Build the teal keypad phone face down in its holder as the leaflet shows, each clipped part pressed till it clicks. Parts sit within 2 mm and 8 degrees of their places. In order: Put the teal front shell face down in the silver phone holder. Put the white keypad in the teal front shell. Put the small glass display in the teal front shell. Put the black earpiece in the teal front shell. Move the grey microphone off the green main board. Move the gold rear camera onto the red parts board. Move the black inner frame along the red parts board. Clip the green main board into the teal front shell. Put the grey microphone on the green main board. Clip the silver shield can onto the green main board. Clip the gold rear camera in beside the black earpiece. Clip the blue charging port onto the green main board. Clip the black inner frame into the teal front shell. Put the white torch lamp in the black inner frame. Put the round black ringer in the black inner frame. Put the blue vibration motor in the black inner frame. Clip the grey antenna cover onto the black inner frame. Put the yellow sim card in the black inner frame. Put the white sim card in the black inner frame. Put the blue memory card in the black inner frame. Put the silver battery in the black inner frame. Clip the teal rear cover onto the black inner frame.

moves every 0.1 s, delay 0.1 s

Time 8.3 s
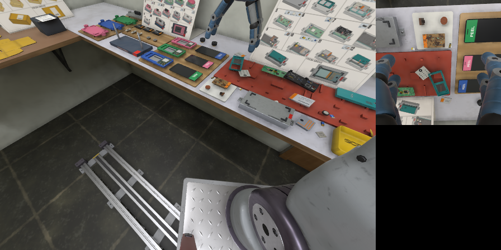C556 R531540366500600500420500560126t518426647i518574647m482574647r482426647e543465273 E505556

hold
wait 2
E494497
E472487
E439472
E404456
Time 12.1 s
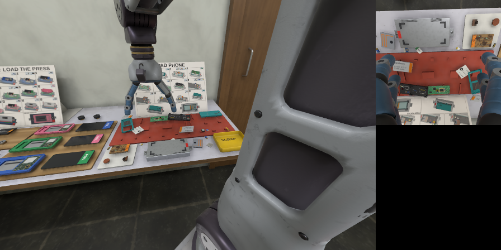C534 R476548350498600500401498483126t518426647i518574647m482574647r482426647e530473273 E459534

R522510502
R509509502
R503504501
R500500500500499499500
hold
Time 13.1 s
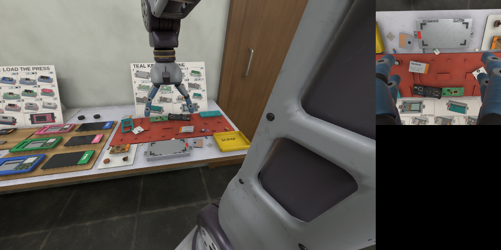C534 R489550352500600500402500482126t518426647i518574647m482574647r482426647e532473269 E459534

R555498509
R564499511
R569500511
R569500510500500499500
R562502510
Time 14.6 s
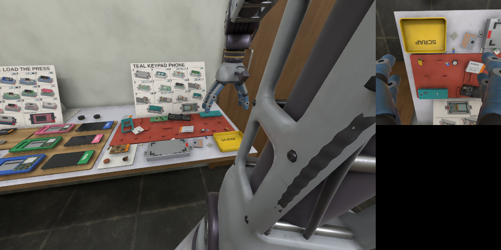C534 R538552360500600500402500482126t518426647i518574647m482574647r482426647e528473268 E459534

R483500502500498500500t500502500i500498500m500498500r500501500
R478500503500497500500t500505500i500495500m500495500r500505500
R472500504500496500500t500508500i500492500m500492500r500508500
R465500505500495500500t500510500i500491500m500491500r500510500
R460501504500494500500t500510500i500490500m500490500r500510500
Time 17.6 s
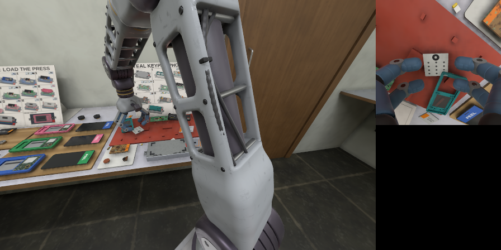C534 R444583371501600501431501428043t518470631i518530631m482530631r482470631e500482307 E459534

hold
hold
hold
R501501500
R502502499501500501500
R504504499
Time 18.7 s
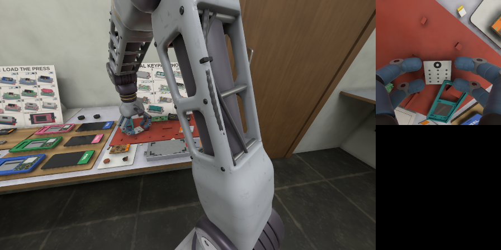C534 R446587371499600502431501428043t518470631i518530631m482530631r482470631e501482307 E459534

R500507500
R500505500
R500503500
hold
hold
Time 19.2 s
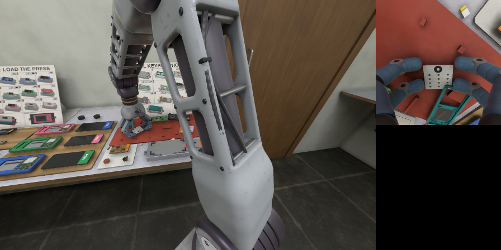C534 R446590371499600502431501428043t518470631i518530631m482530631r482470631e501482307 E459534

Rt500504500i500498500m500498500r500502500
Rt500506500i500495500m500495500r500505500
hold
Rt500499500i500499500m500499500r500501500
Rt500500499i500496498m500496498r500504498
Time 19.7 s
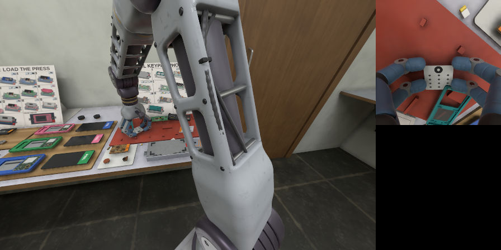C534 R446590371499600502431501428034t518476630i518526631m482526631r482474631e501482307 E459534

Rt500501499i500496498m500495498r500505498
Rt500503499i500495498
Rm500495498r500505498
Ri500499500
hold
hold
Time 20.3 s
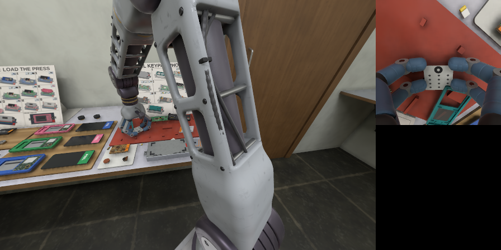C534 R446590371499600502431501428028t518477629i518521629m482526630r482474630e501482307 E459534

hold
R500498500
R500496500
R499493500
R500491500t500502500i500498500m500493499r500507499
R500493500
hold
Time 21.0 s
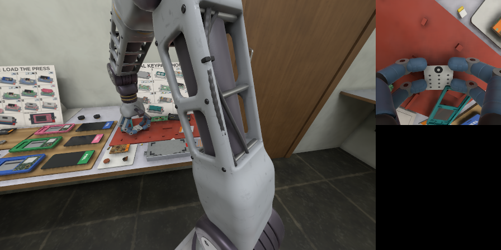C534 R446587371499600502431501428026t518478629i518520629m482525630r482475631e501481306 E459534

Rt500498501i500504502m500498500r500502500
Ri500504502
Rm500497499r500503499
R500501500
R500504500
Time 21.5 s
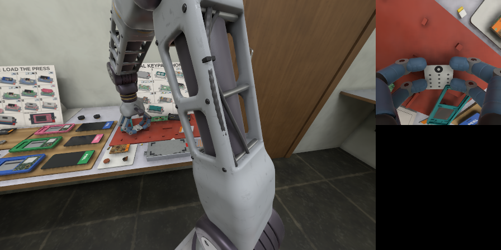C534 R446587371499600502431501428030t518477630i518523630m482525631r482475631e502481306 E459534

R500508500m500496499r500504499
R500508500
R500506500t500498500i500503500m500498498r500502498
Rt500494500i500506500m500502498r500498498
Rt500494500i500506500m500504498r500496498
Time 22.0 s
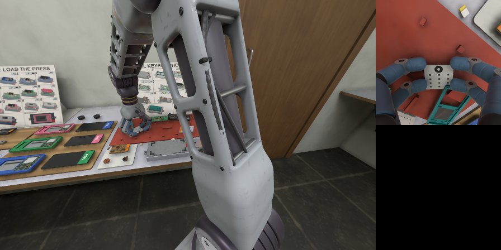C534 R446590371499600502431501428033t518476630i518525631m482525630r482475631e501482307 E459534

Rm500505499r500496499
Rm500504500r500496500
Rm500503501r500498501
hold
hold
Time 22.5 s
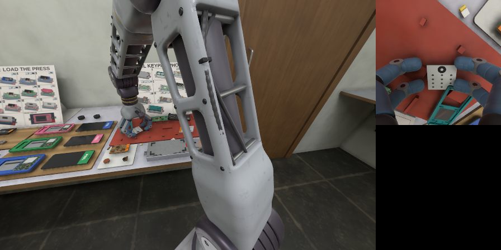C534 R446590371499600502431501428043t518470630i518530631m482530630r482470630e501482307 E459534

Rm500501501
Ri500501500
R499496501t500496502i500504502m500504503r500497502
R497490502500501500500m500504503
R487489509499507500500t500497502m500502502r500497502
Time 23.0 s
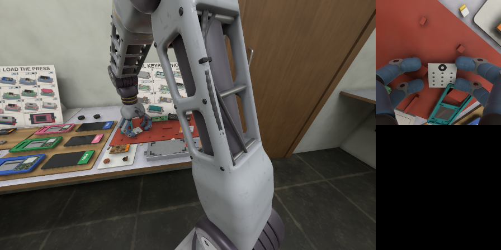C534 R446589371499600502431501428048t518468631i518532632m482533632r482468631e501482307 E459534

R475492517499514499500
R466497524498519499500m500499499
R463498526499521500500
R468500523499518500500
R476500516499512500500
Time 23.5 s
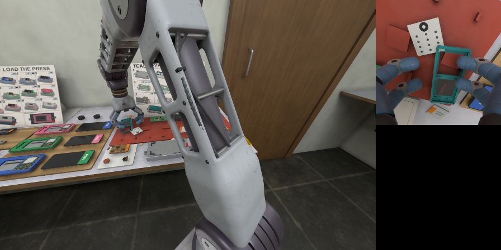C534 R432586381500600500414500449051t518466633i518533632m482534633r482466633e492488315 E459534

R487501509500506500500
hold
hold
hold
hold
R499502499500501501500
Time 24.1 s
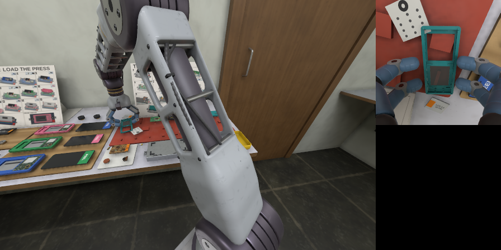C534 R427586384500600500410500456051t518466633i518533632m482534632r482466633e487492319 E459534

R499504498500502501500
R499506498500503500500
R499506499500502500500
R499506499t500501499i500499499m500499499r500501499
R500505500t500502499i500497499m500497499r500503499
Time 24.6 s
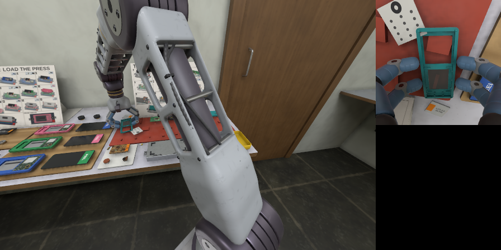C534 R427588383500600500409500459051t518466633i518533632m482534632r482467633e487492319 E459534

R500504500t500500499i500500499m500499500r500500499
Rt500501500i500498500m500498500r500502500
Rt500503500i500494499m500494499r500505499
hold
Rt500503499i500495499
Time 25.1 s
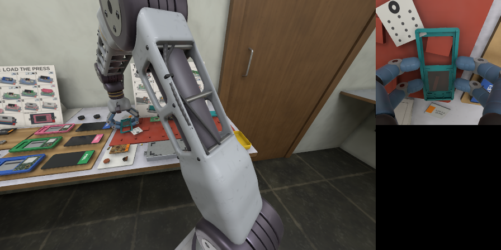C534 R427589383500600500409500459047t518468632i518531631m482531632r482469632e487492319 E459534

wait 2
R500500500m500496498
R500498500t500504499i500495498m500495498r500505499
R500494500i500494498m500494498r500506499
R500491500t500505499i500493498m500493498r500507498
R500492500i500492497m500492497r500508497
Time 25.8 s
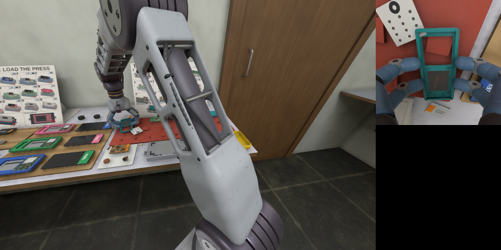C534 R427588383500600500409500459046t518468632i518531631m482531632r482469632e487492319 E459534

Rt500506498i500491497m500491497r500509497
Rt500507498i500490497m500490497r500510497
Ri500489496m500489496r500511496
Rt500508497i500488496m500488496r500512496
R501497499500501500500
R504492497500503500500t500510497i500486495m500486495r500514495
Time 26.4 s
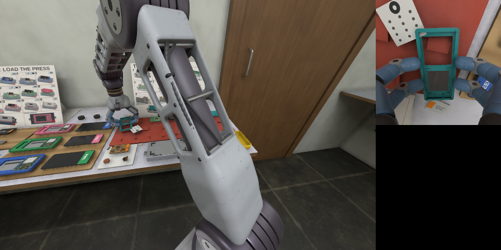C534 R427586383500600500409500459046t518468632i518531631m482531632r482469632e487492319 E459534

R513490491500510500500
R527492481500521500500
R539496472500531500500
R546498468500539500500
R547499467500543500500
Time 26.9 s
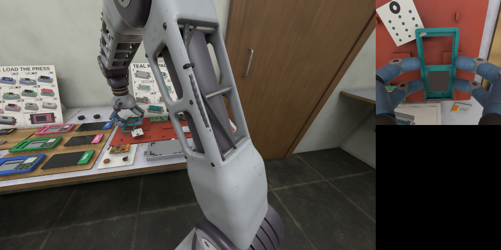C534 R438583375499600500400499491046t518469632i518531631m482531632r482469632e495485312 E459534

R546499468499544500500
R544500468499544500500
R544500469500544499500
R544499469500544499500
R545499468500544499500
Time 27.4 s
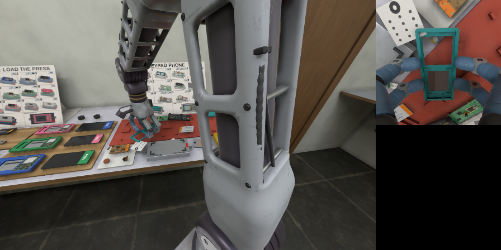C534 R462583359500600501422499563046t518469632i518531631m482531632r482469632e512476295 E459534

R545500468500542500500
R545500468500538500500
R537501473499530499500
R526503481499521499500
R514505490499512499500
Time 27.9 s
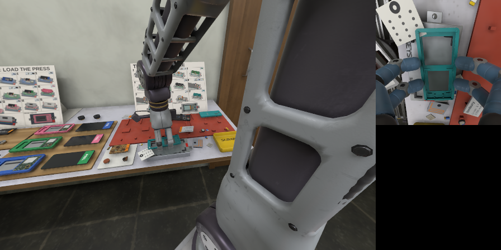C534 R482583344500600501476499597046t518469632i518531631m482531632r482469632e527473277 E459534

R506503496
hold
hold
R500500500
R500502500
R500504501
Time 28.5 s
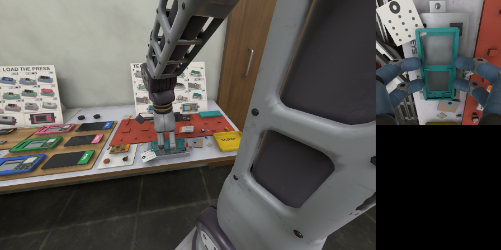C534 R485584342501600500482500598046t518469632i518531631m482531631r482469632e529473275 E459534

R500506501
R501505500500500501500
R501504500
hold
R500502500
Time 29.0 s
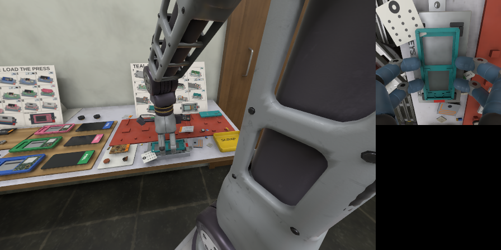C534 R485586342499600500482500598046t518469632i518531631m482531632r482470632e528473276 E459534

hold
hold
R500503500
R500504500
R500506500
R500507500
R500509500
R500510500
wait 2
R500511500
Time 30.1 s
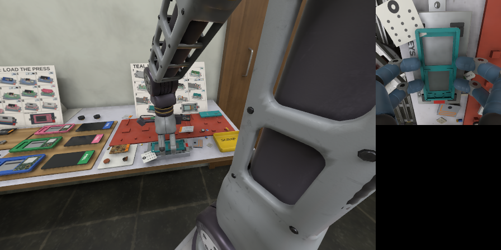C534 R485587343499600500482500598047t518469630i518531631m482531631r482469630e528473276 E459534

hold
R500512500
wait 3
R500512500
R500513500
hold
hold
R500509500
R500505500
R500502500
R500499500
R500498500i500484495m500484494r500514496
hold
hold
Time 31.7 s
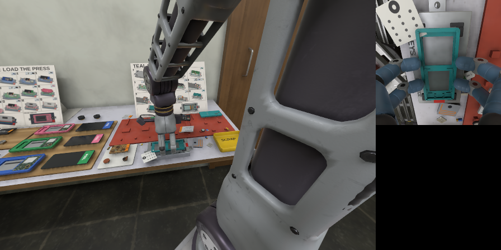C534 R485586342500600500482500598046t518469632i518531631m482531632r482470631e528473276 E459534

hold
Rt500505499i500492498m500492498r500508498
Rt500500499i500499500m500499500r500501500
Rt500499501i500501500m500501501r500499501
Rt500499500m500501502r500499502
Rt500499502i500502500m500502503r500498503
Rt500499502i500502501
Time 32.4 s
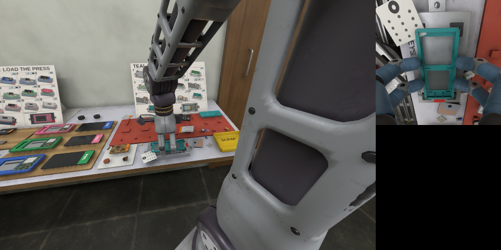C534 R485586342500600500482500598047t518468632i518531631m482531633r482469633e529473276 E459534

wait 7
Rt500499500
hold
hold
R500499500t500498504i500502503m500502503r500498503
R500498500t500499502
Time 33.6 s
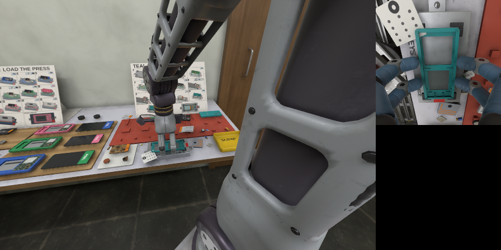C534 R485586342500600500482500598051t518466634i518533632m482533635r482467635e529473276 E459534

R500498500i500502502m500501502
Ri500502503m500501500r500499500
Rm500501500
Rt500499501m500502500r500499500
Rt500498501r500499500
Rr500499500
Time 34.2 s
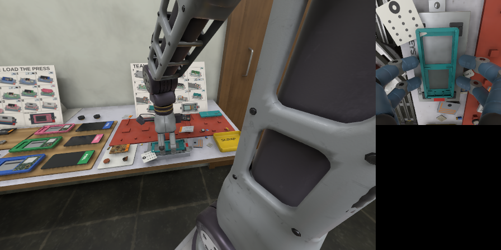C534 R485585342500600500482500598057t518464637i518537637m482536637r482464638e529473275 E459534

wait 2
R500499500
R500497500
R500496500500500499500
R501497500t500502498i500498498m500499498r500501498
R502498501500500499500t500506493i500495493m500495493r500504493
R503498501500500498500t500508494i500492494m500492494r500508494
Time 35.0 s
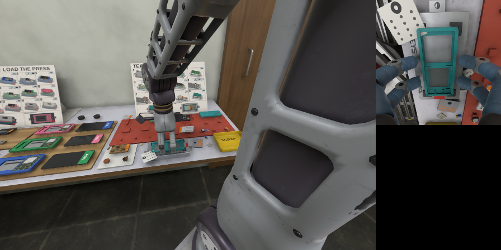C534 R485584342501600500482500598057t518464637i518537637m482536637r482464637e529473275 E459534

R503498501501500497500t500509496i500490496m500491496r500509496
R504499501501500497500i500490499m500490499r500510499
R504500501500500497500t500504499i500490499m500490499r500510499
R504501501500500497500t500503500i500494500m500494500r500506500
R503502501500500497500t500505500i500495500m500495500r500505500
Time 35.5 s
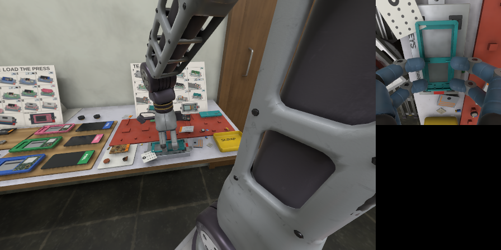C534 R487584343505600501483500598032t518475630i518523631m482523631r482477631e529473275 E459534

R502502500501500498500t500503500i500496500m500496500r500504500
R501503500t500503500
R501503500500499499500t500503500i500497500m500497500r500503500
Rt500504500
R500501500500500499500t500504500
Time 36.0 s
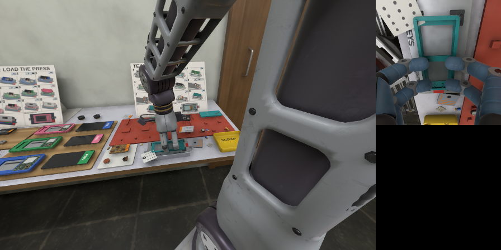C534 R488585343508600501482500598021t518480631i518517631m482517631r482483631e528473276 E459534

Rt500502499i500496498m500496498r500505498
Rt500501500i500499500m500499500r500501500
Rt500501500
Ri500502501
Rm500501500r500499500
Ri500501500r500499500
hold
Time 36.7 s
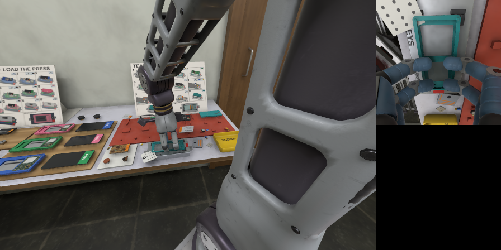C534 R488585343509600501482500598015t518484630i518516631m482515631r482485631e528473276 E459534

R500502500
R500506500
R500509500
R501510500
R501511500
R501513500t500499503
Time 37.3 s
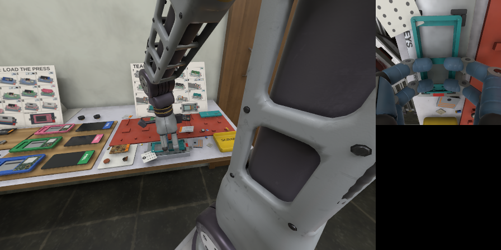C534 R488587343508600502482500598014t518485628i518515629m482515630r482485631e527473277 E459534

R500513500
R501513499t500500503i500500502m500497499r500503499
Rt500502502i500496500m500494497r500506497
Rt500505501i500492498m500490495r500510495
Rt500505501i500492498
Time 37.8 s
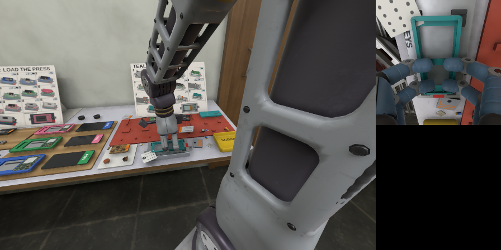C534 R488587343507600501482500598012t518486626i518514627m482511629r482488629e527473277 E459534

Ri500495500m500496498r500504498
R500512501t500501503i500499502m500501501r500499501
R500513501t500499504i500501503m500504502r500497502
Rt500498505i500503503m500504502r500496502
Rt500498505i500504504m500504502r500496502
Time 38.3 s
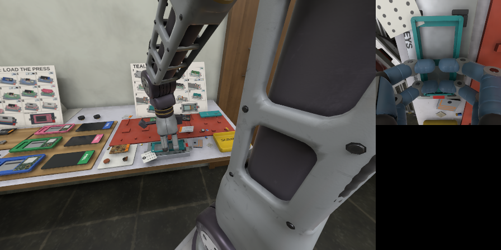C534 R488588343507600501482500598004t518489624i518509625m482509628r482491628e527473278 E459534

Rt500497505m500503501r500496501
Ri500505504m500503501r500497501
Rr500497501
R501511500t500497506i500506505m500502501
R501507500
R501501500
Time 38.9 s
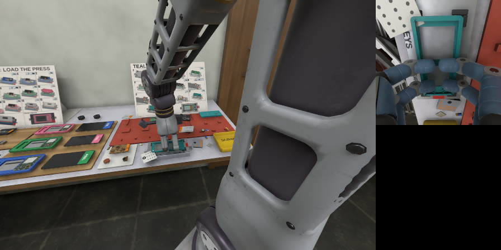C534 R488588343507600501482500598004t518489625i518509626m482513629r482488629e527473278 E459534

R500495500r500498501
R500492500
R500493500
Rt500499501i500502501m500502501r500499501
hold
